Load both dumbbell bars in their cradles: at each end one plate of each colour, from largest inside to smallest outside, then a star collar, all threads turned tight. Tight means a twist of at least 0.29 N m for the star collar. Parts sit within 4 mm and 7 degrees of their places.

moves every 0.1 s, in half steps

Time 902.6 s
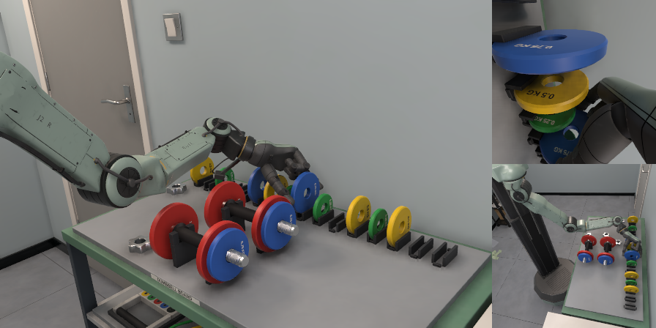C519 R526616529558559444569500572066t522498649i521611650m508554576r486552567e429576464

hold
hold
R497474501
R496450500
R484426501
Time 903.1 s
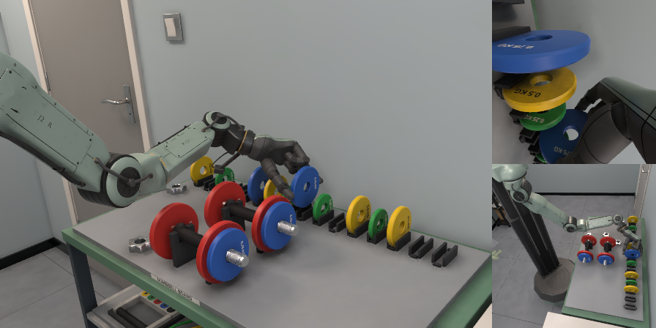C519 R526611529558559444569500572066t522498649i521611650m508554576r486552567e429576464

R471412499
R455408500
R441414502
R427426503
R416440502
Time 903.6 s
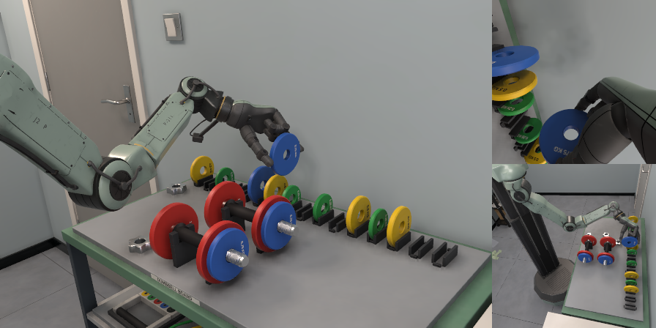C519 R513589530559559445569500573066t523498649i521611650m508554576r486552567e423578465

R407460502
R401474502t498545497m500500499
R396488501
R398502502
R400518503
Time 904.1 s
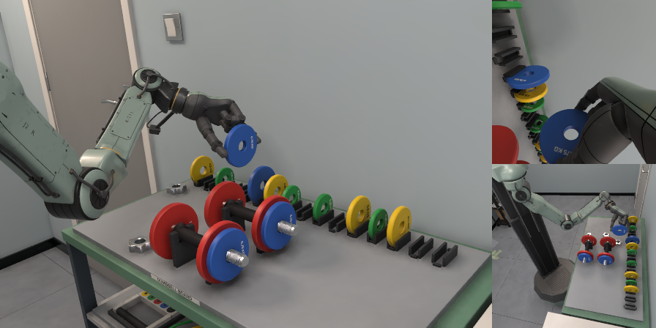C519 R486584530559559445569499573065t522498649i521611650m508554575r486552567e411582463

R404534503
R416552502
R428568500
R442580500
R453582499
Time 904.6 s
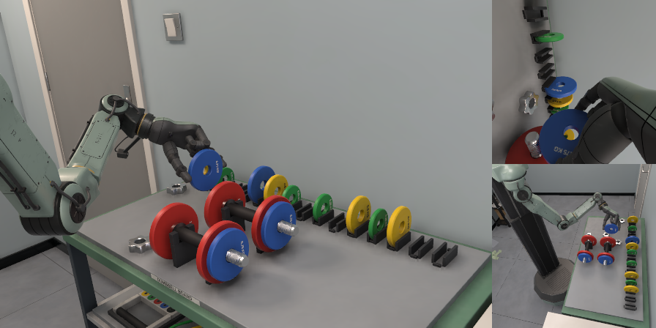C519 R465600531559559444569500572065t522498649i521611650m508554575r486552567e401587457

R472572493
R492558489
R505542485
R513528484
R510512489
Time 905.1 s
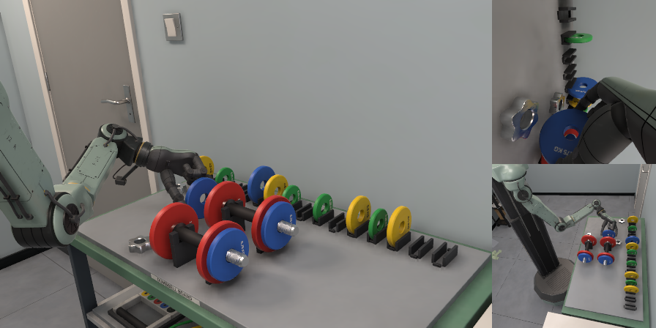C519 R463616528558559444569500572065t522498649i521611650m508554575r486552567e400589452

R502500496
hold
hold
R504494497499500497500
R509492496496500496500
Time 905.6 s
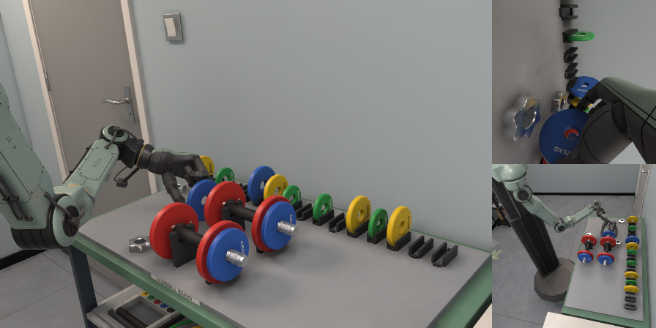C519 R463616527558559444569500572065t522498649i521611650m508554575r486552567e400590451

R513494488
R518494482
R529496470
R537496463
R536496464
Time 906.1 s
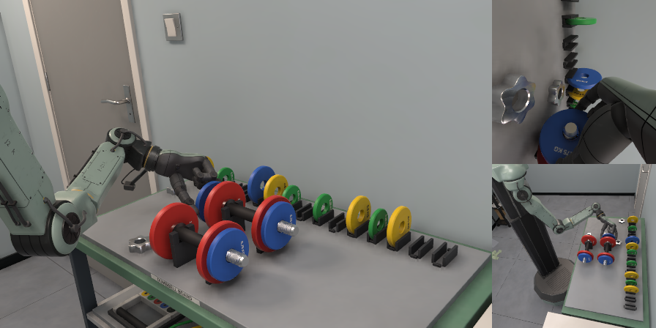C519 R470616521559557443569500572065t522498649i521611650m508554575r486552567e402592446

R528496471
R514496485
R502496496
hold
hold
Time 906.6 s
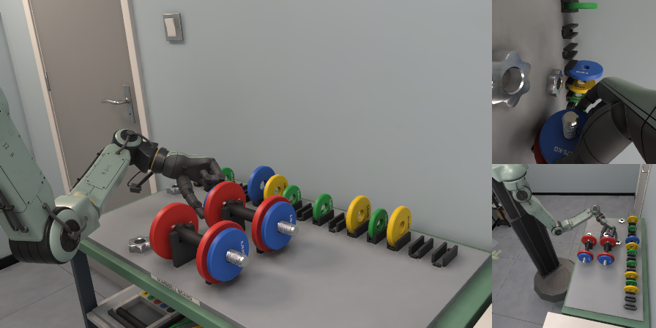C519 R474616517559557443569500572065t522498649i521611650m508554575r486552567e403593443

hold
Rt497545498
R499496497
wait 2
R502500496t496527500i500472499
Rt499512501i500488501
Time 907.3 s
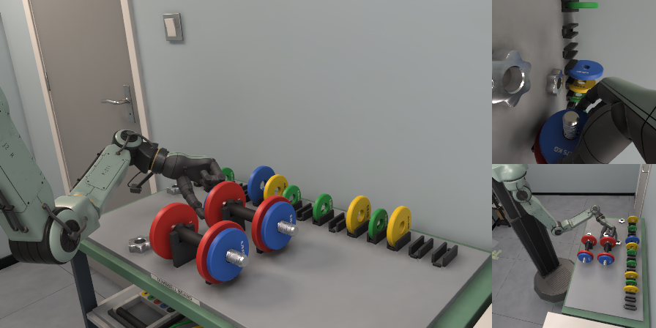C519 R474616517559557443569500572066t522498649i521612650m508554575r486552567e403593443

Rt500499500i500501500
hold
Rt499500500
Rt499500500i499500500
Rt499499500i500502500
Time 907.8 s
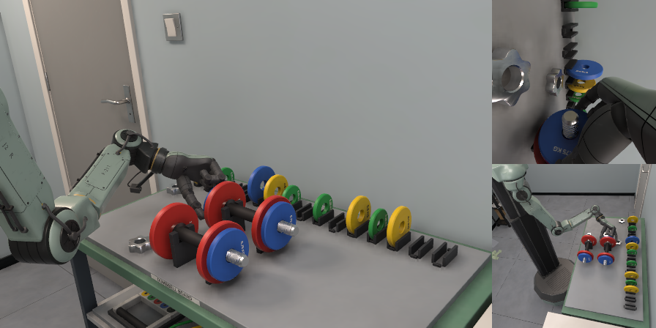C519 R474615517559557443569500572070t523495649i522614650m508554575r486552567e403593443

Rt498496500i499509499m500499504r500498503
Rt497495499i499512498m500499507r501497507
Rt496493498i498510498m500500507r501497508
R496494503t496496498i499499500m500500507r500499507
R489480508t496495498i499498501m500500507r500499505
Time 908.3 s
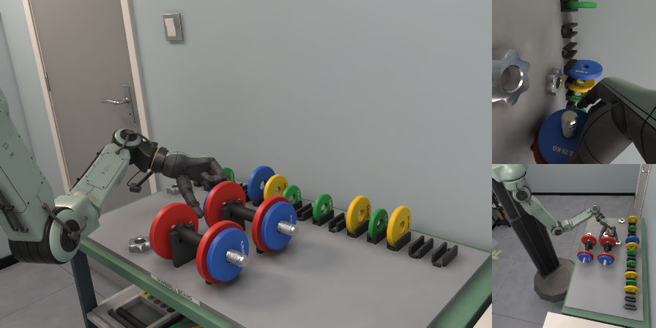C519 R474614517559557443569500572081t519488647i520624649m508553585r486549576e403593443

R487460518t499498500
R492436529501500498500t501500501m500500503r500500502
R507426544504500497500t501503501
R536436561506500496500t501503501m500500501r500500501
R560456573506500496500
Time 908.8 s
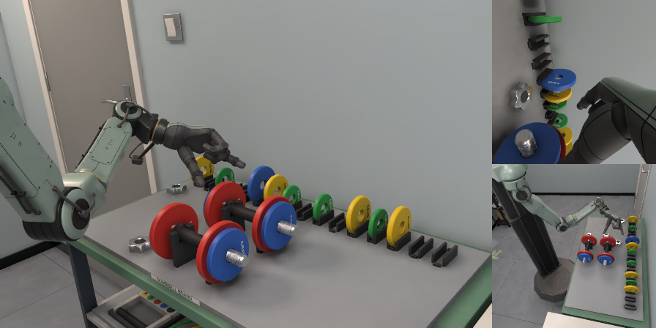C519 R476600527560557444569497572082t519487647i520624649m508553589r486549579e405588455

R568476579507500495500
R568496579509500496500
R563514574509498496500
R558528567507498495500
R546544555506498496500
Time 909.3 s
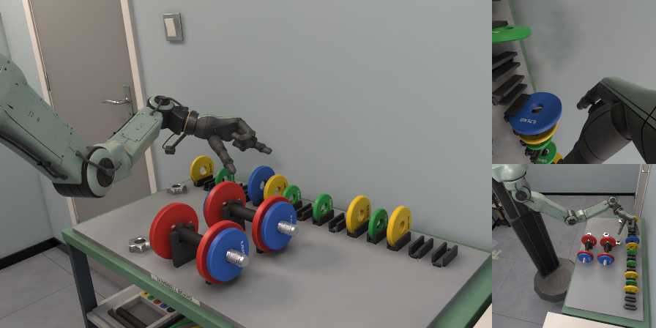C519 R495601550562557447570489571081t520489648i520624649m508553589r487548579e414574473

R537556541508498497500
R523564525
R510568512
R503562504
R499550502
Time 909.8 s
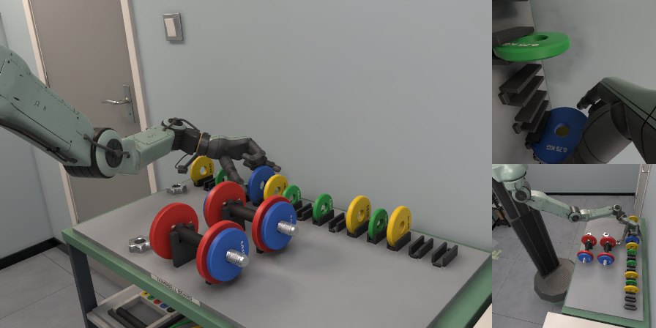C519 R499617555563558449569487571081t519488648i520624649m508553589r487548579e418567480

R498530499
R498512499
hold
hold
hold
Rt500507501i500493501
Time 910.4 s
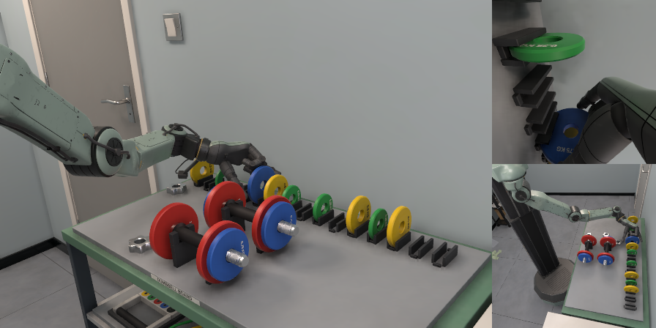C519 R499620555564558450569486571081t519488648i520624649m508553589r487548579e418567480

Rt500510501i500490501
Rt500512501i500488501
Rt500511500i500500501
Rt500505501i500492502
R500500500t501521502i501473502m500500497r500501497
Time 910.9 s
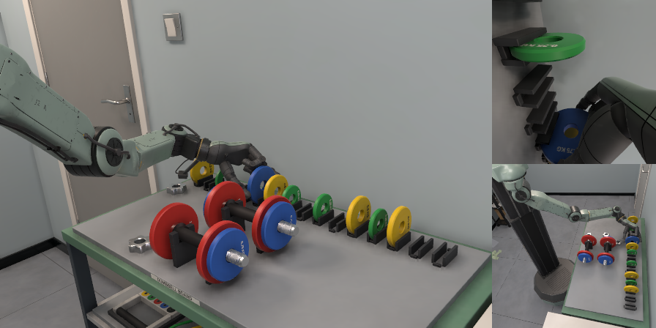C519 R499620555563559449569487571068t520499649i519619650m508553589r487548579e418567480

Rt501536500i503455499m500500496r500500496
Rt502545498i504454497
Rt502547498i503458497m500500496r500500497
Rm500500496r500500497
Rm500500496r500500497
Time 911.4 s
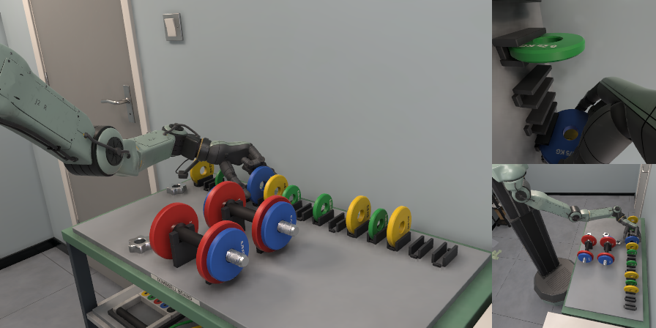C519 R499620555563559449569487571065t519498649i520612651m508553583r487549574e418566480

Rm500500496r500501497
Rm500500496r500501497
hold
Rm500500497r500501497
hold
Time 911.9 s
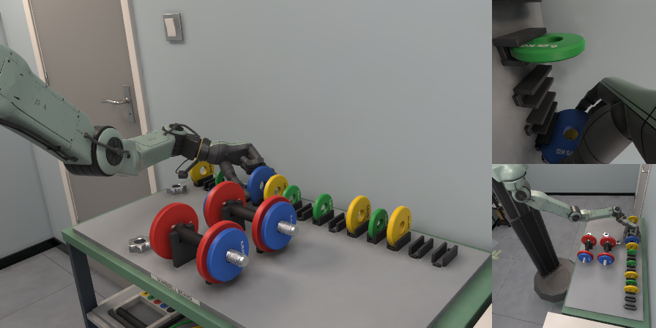C519 R499620555563559449569487571065t519498649i519612651m508553578r486550570e418566480

Rm500501498r500501498
R500498500
R500494500
R500488500
R500482500
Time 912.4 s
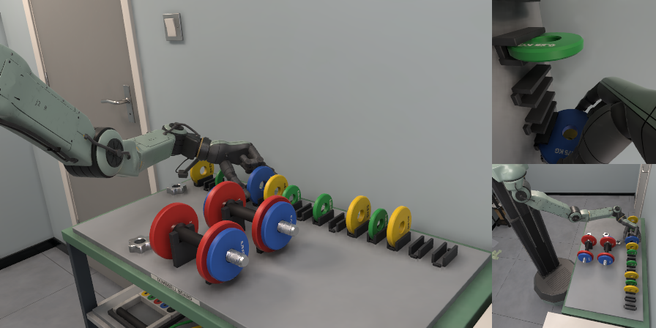C519 R499619555563559449569487571066t522498649i520612651m508554576r486551568e418567480

R500476500
R500476500
R497478501501500498500
hold
hold
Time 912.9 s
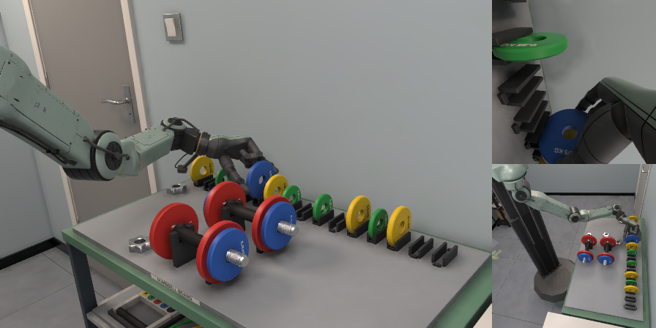C519 R499616555564558450569486571066t522498649i520612651m508554576r486551568e417568479

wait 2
Rt498547497r500501499
R499494502
hold
R497494501
hold
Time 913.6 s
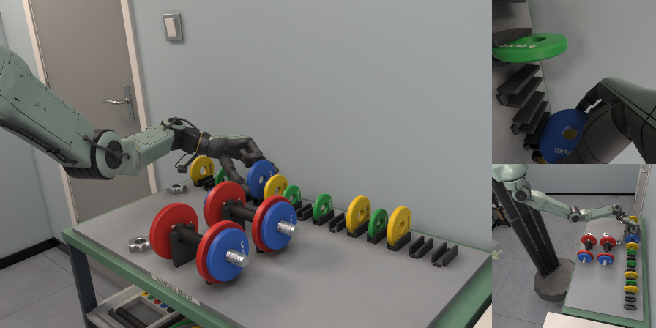C519 R499615555564558450569486571066t522498649i520612651m508554576r486552567e417568479

hold
R498472499
R493450496
R468446488t497546497i503458497
R438456476
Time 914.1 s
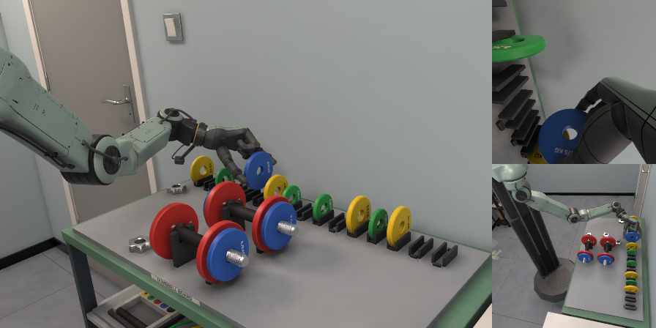C519 R496608554564559450569486571066t522498649i520612651m508554576r486552567e415571476

R416466467
R405478461
R400488459
R400490459
R404492451
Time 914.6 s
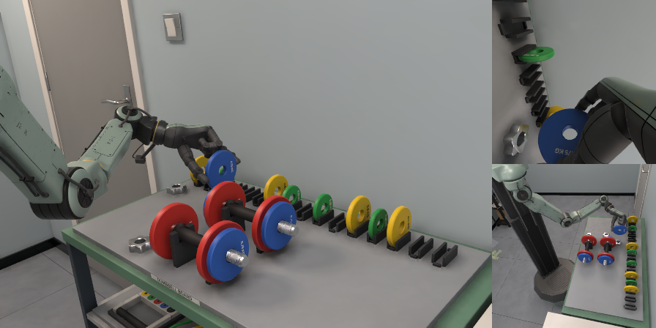C519 R474603545564559451568486572066t521498649i521612651m508554576r486552567e403583464

R407496444
R413502434
R420508428
R428512421
R433514415
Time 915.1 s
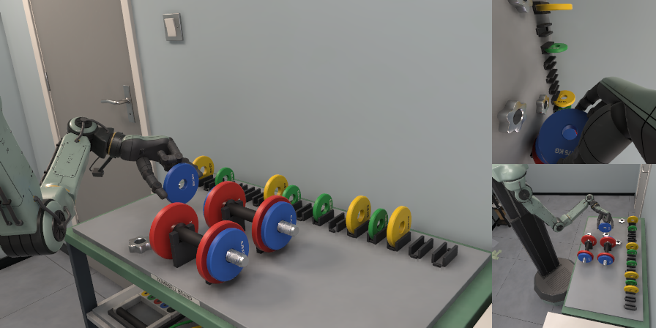C519 R448604525564559451568486572066t521498649i521612651m508554576r486552567e394592446

R437518412
R440520414
R455524424
R475528438
R495530457
